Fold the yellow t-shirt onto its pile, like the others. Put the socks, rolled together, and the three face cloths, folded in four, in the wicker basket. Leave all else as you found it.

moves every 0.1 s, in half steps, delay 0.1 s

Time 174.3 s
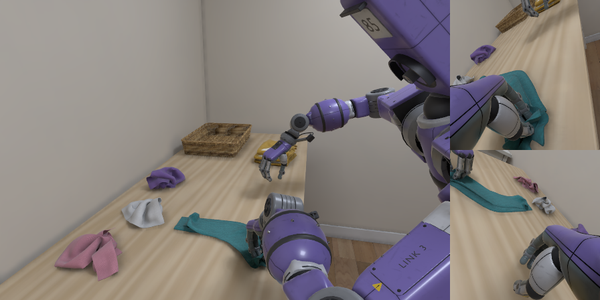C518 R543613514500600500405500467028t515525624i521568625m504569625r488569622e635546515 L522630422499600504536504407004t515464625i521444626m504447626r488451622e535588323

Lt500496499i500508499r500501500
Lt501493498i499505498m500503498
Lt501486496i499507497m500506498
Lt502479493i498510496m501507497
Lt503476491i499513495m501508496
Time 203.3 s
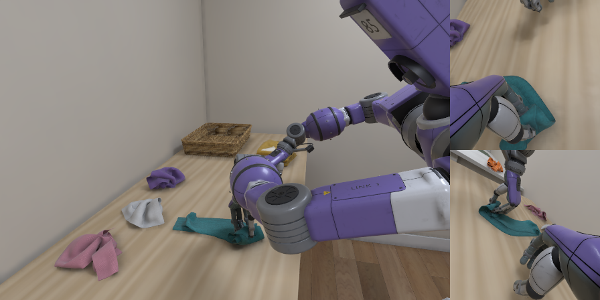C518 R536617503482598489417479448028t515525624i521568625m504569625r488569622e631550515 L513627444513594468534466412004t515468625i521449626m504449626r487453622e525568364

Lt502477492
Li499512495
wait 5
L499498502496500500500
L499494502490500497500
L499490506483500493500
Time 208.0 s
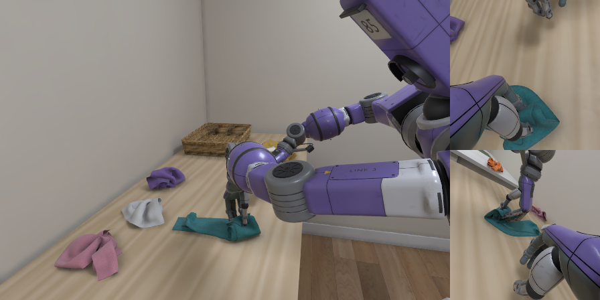C518 R536617503482598489417479448028t515525624i521568625m504569625r488569622e631550515 L510623453516590459533456416014t514462624i520437628m504429628r489427626e530564381

L501498498508500502500i500497500m500495500r500494500e489496483
L499498497513500505500i500497500m500494500r500494500
L499498497519500508500i500497500m500494500r499494500
L502500496523500508500i500495500m500494500r499494500
L502498496525500509500i500494500m500494500r499495499
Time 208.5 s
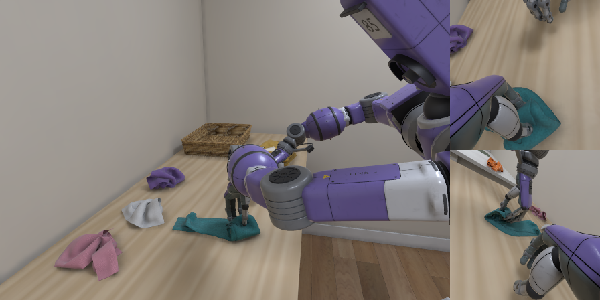C518 R536617503482598489417479448028t515525624i521568625m504569625r488569622e631550515 L510623453512594469535467412020t514462624i520432629m504420628r489418626e527564375

L501498498525500509500i500493500m500494500r500495499
L502500501525500509500i500492500m500494500r500495499
L502500501525500509500i500492500m500494499r500494499
L501502503523500508500i501492500m500495499r500494499
L498504504523500508500i501492500m500494499r500494499
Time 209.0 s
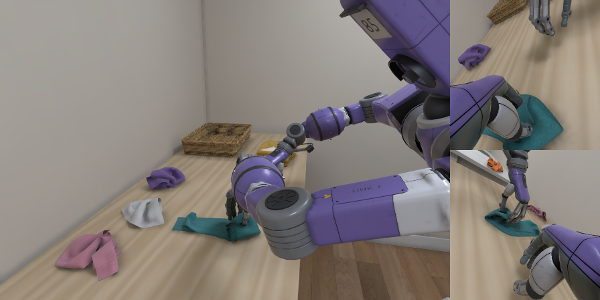C518 R536617503482598489417479448028t515525624i521568625m504569625r488569622e631550515 L510623453503600491536491407031t514462624i520420629m504411627r488410624e524569362

L497506505525500509500i501492499m500494499r500494499
L497508505525500509500t500499500i500493499m500494499r500494499
L499510506525500509500i500494499m500494499r500495499
L499508506521500507500i500492499m500494499r499495498
L499508502517500507500i500493499
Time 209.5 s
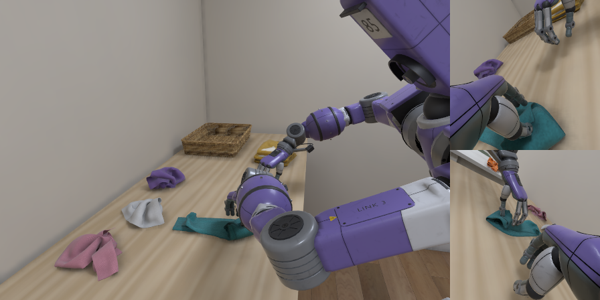C518 R536617503482598489417479448028t515525624i521568625m504569625r488569622e631550515 L509625456495599513536514408041t514461624i521409628m504402626r488401623e525576353

L499506502511500506500i500494499r500498499
L500504500
Li500497499
Li500497499
hold
L500496500
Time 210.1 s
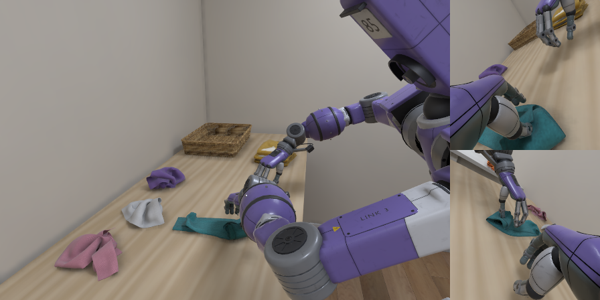C518 R536617503482598489417479448028t515525624i521568625m504569625r488569622e631550515 L509625456492598519536521409045t513461624i521402627m504399625r488398621e527580350

L500488500
L500478500
L501468498
L503466490500496500500e490482492
L506468481498490499500i500497499
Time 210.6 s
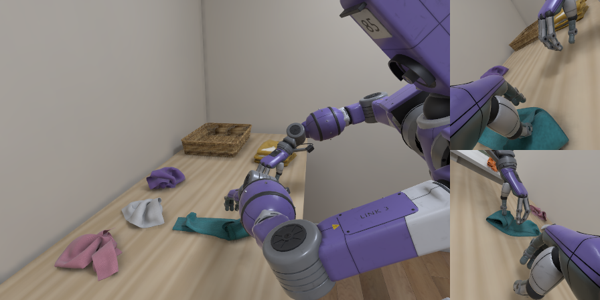C518 R536617503482598489417479448028t515525624i521568625m504569625r488569622e631550515 L509621456492598519536521409046t513461624i521402626m504399625r488398621e526578350

L511476472496484498500
L515482469496482498500
L519490469496480498500
L522494469496478498500
L525498471495476497500
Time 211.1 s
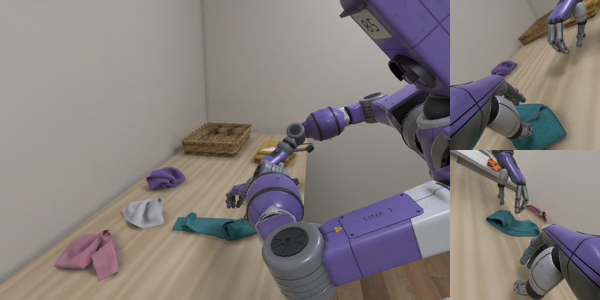C518 R536617503482598489417479448028t515525624i521568625m504569625r488569622e631550515 L512616449491598516548518414046t513461624i521402626m504399625r488398621e525577345

L527502471495474497500
L524502477496478498500
L521502482496482498500
L513502489498488499500
L506502497
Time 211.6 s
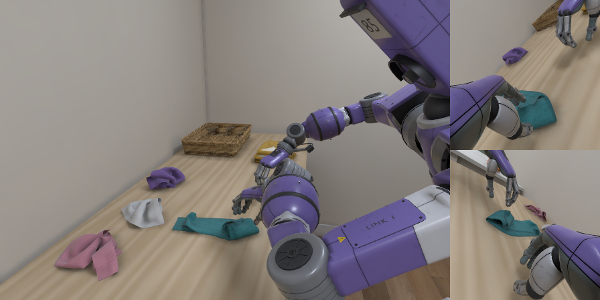C518 R536617503482598489417479448028t515525624i521568625m504569625r488569622e631550515 L518615442490599511565515426046t513461624i521402626m504399625r488398621e527581344

hold
hold
L500500500
Lt505498499i501494498
Lt527488496i502482493m500491499r499497500
Lt544473484i504468483m500476496r498485496
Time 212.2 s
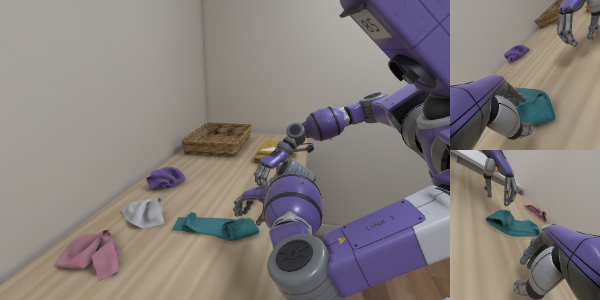C518 R536617503482598489417479448028t515525624i521568625m504569625r488569622e631550515 L519616442490599511567515427045t517460624i521400626m504398625r488398621e528582344

Lt544459470i505463475m500461486r497476491
Lt521452459i504474480m500464483r496469484
Lt498460465m500478486r497477485
Lt490477479m500487489r498487490
Lt493492493i501495495r499491491
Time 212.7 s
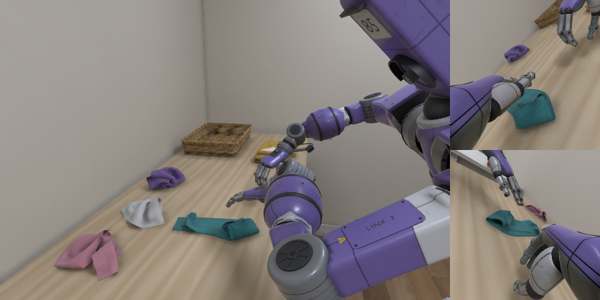C518 R536617503482598489417479448028t515525624i521568625m504569625r488569622e631550515 L519616442490599511567515427029t562402578i526362604m504353608r483362605e528582344

Lt495497499i501495493m500495495
L507502499499498497500
L520504497499494497500i500497496e501500507
L534506496498490499500t499499499
L547510494496484498500t501500499
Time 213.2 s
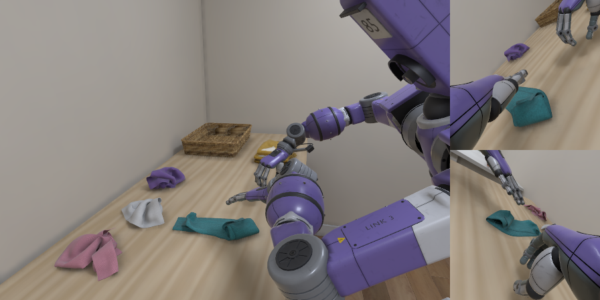C518 R536617503482598489417479448028t515525624i521568625m504569625r488569622e631550515 L521616441491599510569514429028t556396575i527359600m504346602r482355598e528582345

L553518490497484496500
L555522487496484498500t500500499
L554526481496486498500t499500500
L548528479498490499500e517524502
L546532475500492500500e516524495
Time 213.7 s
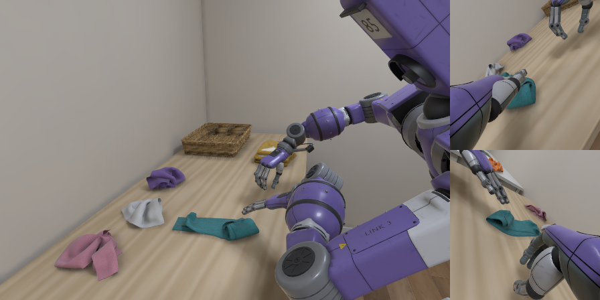C518 R536617503482598489417479448028t515525624i521568625m504569625r488569622e631550515 L535621438492599507578511439028t555396574i526359600m504346602r482355598e532588349

L543536476500494500500e516524491
L534542480
L523552487498498499500
L507550495
L500542500
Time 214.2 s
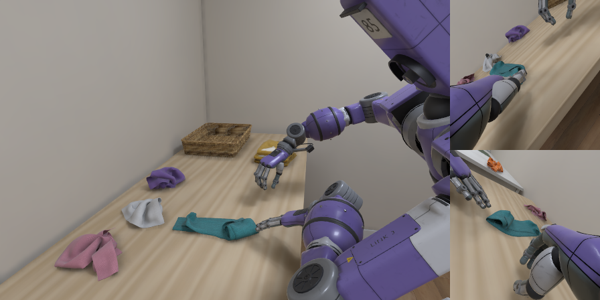C518 R536617503482598489417479448028t515525624i521568625m504569625r488569622e631550515 L544632433492599506581510442028t555396574i526359600m504346602r482355598e537595346

L496526503
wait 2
L500500500
hold
L497500501
L494502503
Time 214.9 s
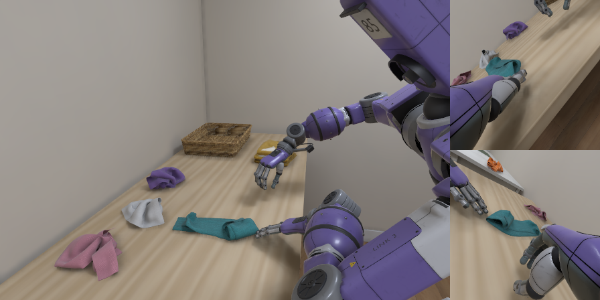C518 R536617503482598489417479448028t515525624i521568625m504569625r488569622e631550515 L543637433492599506581510442028t555396574i526359600m504346602r482355598e538597345

L489502508
L484500512
L482498513e491490509
L481498514
L481498514
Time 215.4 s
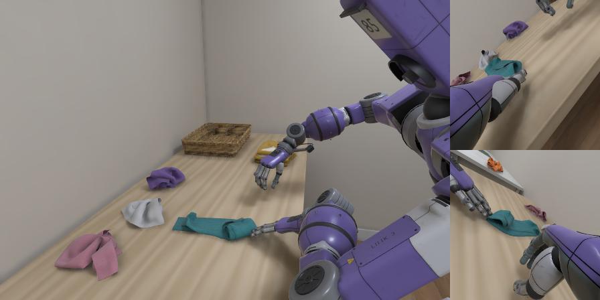C518 R536617503482598489417479448028t515525624i521568625m504569625r488569622e631550515 L539637435492599506581510442028t555396574i526359600m504346602r482355598e537596347

L481496514
L482494513
L482492513
L482492513
L482490513
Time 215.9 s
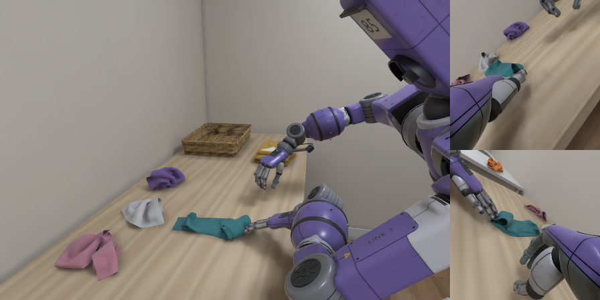C518 R536617503482598489417479448028t515525624i521568625m504569625r488569622e631550515 L535636439492599506581510442028t555396574i526359600m504346602r482355598e536594349

L483490511
L484490512
L484490512
L482490513e491486509
L484490512
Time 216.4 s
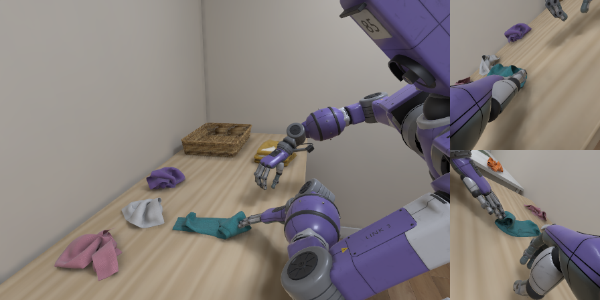C518 R536617503482598489417479448028t515525624i521568625m504569625r488569622e631550515 L530633442492599506581510442028t555396574i526359600m504346602r482355598e535592351

L489492508
L493494505
hold
hold
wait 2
L498500504500498500500
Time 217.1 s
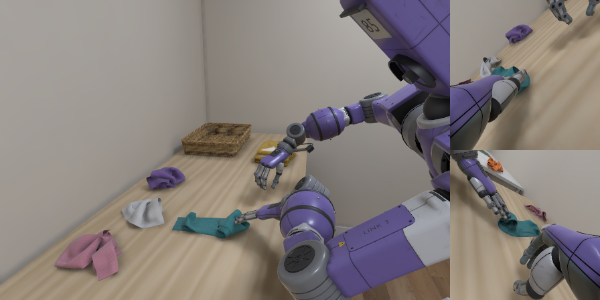C518 R536617503482598489417479448028t515525624i521568625m504569625r488569622e631550515 L528632444492599506581510442028t555396574i526359600m504346602r482355598e534590353

L495498509500496500500
L492496514500494500500
L489494517500492500500
L488494518500490500500
L488494518502490501500
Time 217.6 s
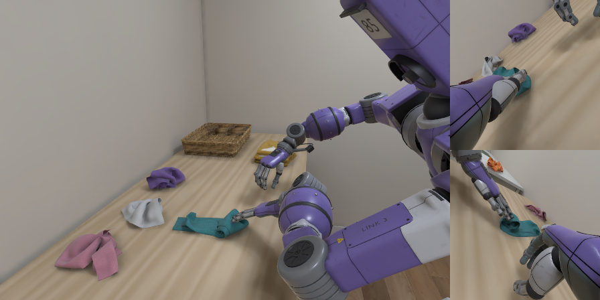C518 R536617503482598489417479448028t515525624i521568625m504569625r488569622e631550515 L526631447492599505584510446028t555396574i526359600m504346602r482355598e534590356

L488494518502490501500i500500499
L487496520500490500500
L487498520500490500500i500500499
L487498520500490500500i501496495
L487498520500490500500
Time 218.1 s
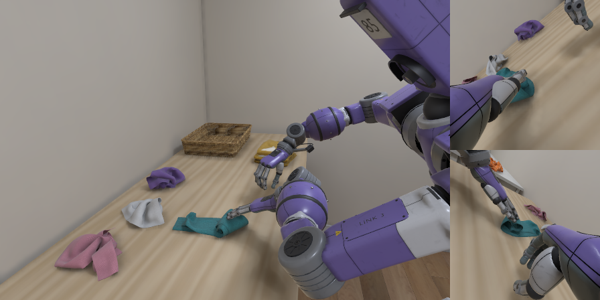C518 R536617503482598489417479448028t515525624i521568625m504569625r488569622e631550515 L523630452491599505588510454027t555396574i526362603m504346602r482355598e535590362

L485498519500490500500
L486498517500490500500i500496495
L486500517499490502500e503490524
L486502517499492502500e500486525
L484502516500492500500e497482521
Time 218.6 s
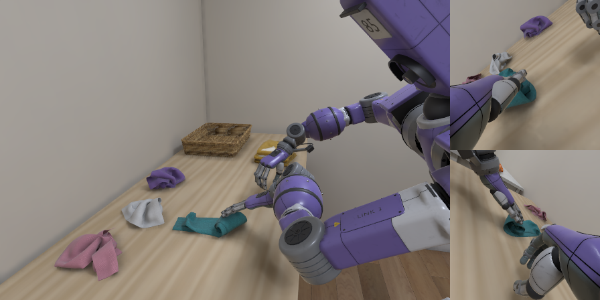C518 R536617503482598489417479448028t515525624i521568625m504569625r488569622e631550515 L519630457490599504592510462028t555396574i526359601m504346602r482355598e537589369

L486502513502492501500e498484517
L488500509502494501500e495484513
L494500506
hold
hold
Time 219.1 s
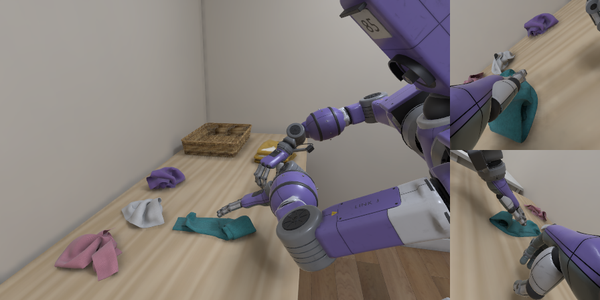C518 R536617503482598489417479448028t515525624i521568625m504569625r488569622e631550515 L516630459490599504594510467028t555396574i526359600m504346602r482355598e536585373

hold
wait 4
L500490500e495490502
L500476500e487478502
L500460500e480466503
L499452497498502499500e479464500
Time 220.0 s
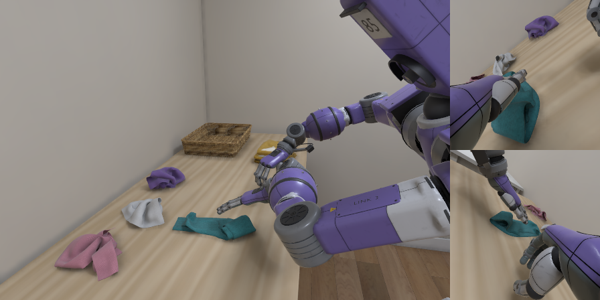C518 R536617503482598489417479448028t515525624i521568625m504569625r488569622e631550515 L516627459490599504594511466028t555396574i526359600m504346602r482355598e535583373

L498450495498512499500e474460490
L498454492497522496500e473462478
L496466491497528496500e475470470
L494476490497530496500e476470469
L494486490497530496500e479474468
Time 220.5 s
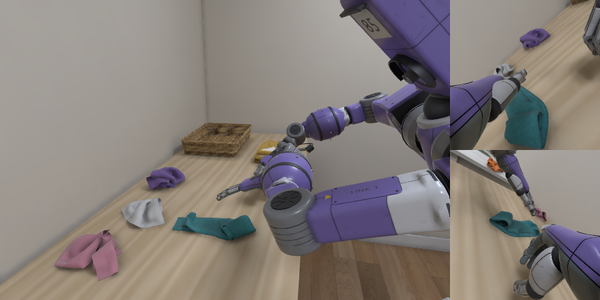C518 R536617503482598489417479448028t515525624i521568625m504569625r488569622e631550515 L516616458492600504587509452028t555396574i526359600m504346602r482355598e529574370

L495488488497530496500
L497490489497530496500
L497492489496530495500
L496494491497530494500
L494496490498530495500
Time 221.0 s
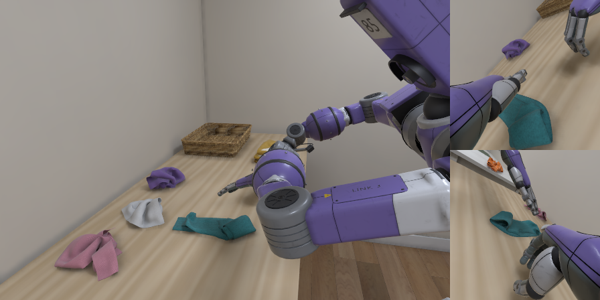C518 R536617503482598489417479448028t515525624i521568625m504569625r488569622e631550515 L515613455496600502571504430028t555396574i526359600m504346602r482355598e524569362

L494498490497530496500i500501500
L494498490497530496500
L498498492497524496500
L497498494499518497500i501495494
hold
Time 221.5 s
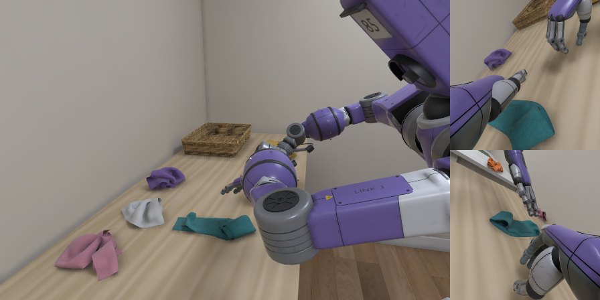C518 R536617503482598489417479448028t515525624i521568625m504569625r488569622e631550515 L514612452500600500551500414027t555396574i526362604m504346602r482355598e522567356

L498500499
L500500500500500500500
hold
Lt501500500
Lt511507504i499501502m500503503
Lt523531520i497513512m500512511r501505506
Lt514561538i496526520m500526519r502511510
Lt481584545i496529519m500536519r504527519
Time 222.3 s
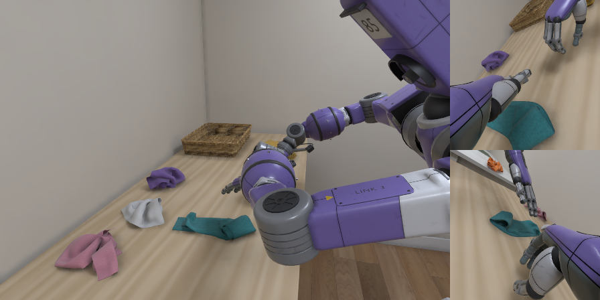C518 R536617503482598489417479448028t515525624i521568625m504569625r488569622e631550515 L514612452500600500549500413033t567405580i525363604m504351606r483356599e522567355

Lt441585531i497519511m500529512r504530517
Lt445558512i498511505m500518505r503518510
Lt470527500m500510501r501512505
Lt489511497i500503501
Lt495498500i500504501m500506500r500508502
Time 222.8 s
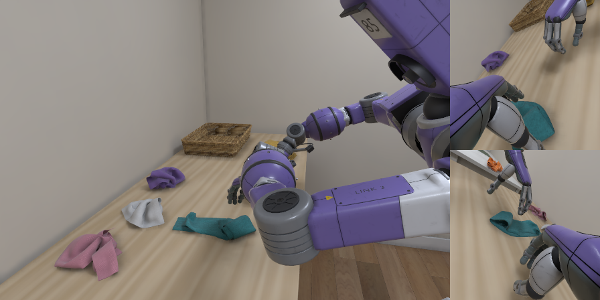C518 R536617503482598489417479448028t515525624i521568625m504569625r488569622e631550515 L514612452500600500549500413096t520508625i521393624m504390625r487388620e522567355

L496500503498498499500t496491500i500508501m500509500r500510500e497490505
L491502504496498498500t498486500i500512501m500512500r500512500
L486502508495496497500t499489500i500513500m500512500r500511500
L484502512493494496500t499489500i500512500m500512500r500512500
L482500513491492495500t500487500i500512500m500512500r500512500
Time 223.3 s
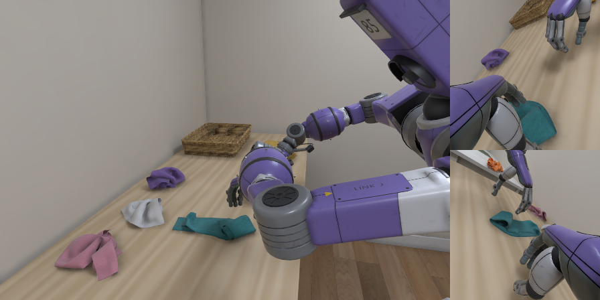C518 R536617503482598489417479448028t515525624i521568625m504569625r488569622e631550515 L512613453501600498551498414075t515497624i521407625m504405625r487405622e522565357

L482502513491492495500t500488500i500513500m500512500r500512500
L480502512493492496500t500490500i500512500m500512500r500512500
L482504513494494494500t500501500i500501500m500501500r500507500
L483504511494494494500t500495499i500503500m500501500r500506500
L483506511493492496500t500498500i500503500m500504500
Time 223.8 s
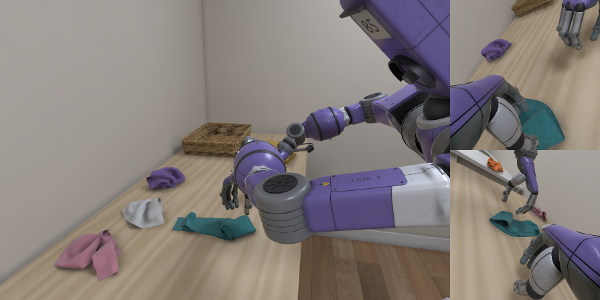C518 R536617503482598489417479448028t515525624i521568625m504569625r488569622e631550515 L507613456507599491556489418044t515482625i521424625m504422625r487423622e523563365

L484508509493494496500t500497500m500505500
L486512508495494497500t500499500m500505500
L492516507496496498500t500495499i500503499m500501499
L495520504t500499500i501500500m500501500
L499518502t500501500i500499500
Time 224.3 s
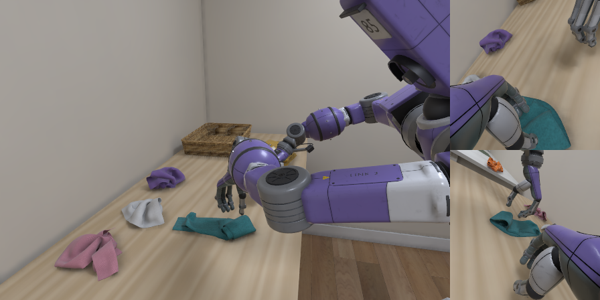C518 R536617503482598489417479448028t515525624i521568625m504569625r488569622e631550515 L504616458511598486560483422037t515479624i521428625m504426625r487426622e525563371

L498512499
L498506499
hold
hold
hold
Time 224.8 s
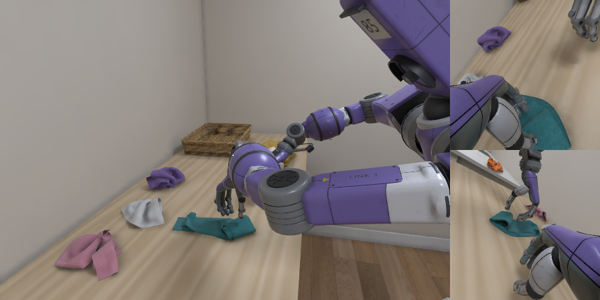C518 R536617503482598489417479448028t515525624i521568625m504569625r488569622e631550515 L504619458511598486560483422038t515480624i521427625m504426625r487426622e526564372

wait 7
L500504500
L500510500
L502518501
L502522501
L500524500
L500524500
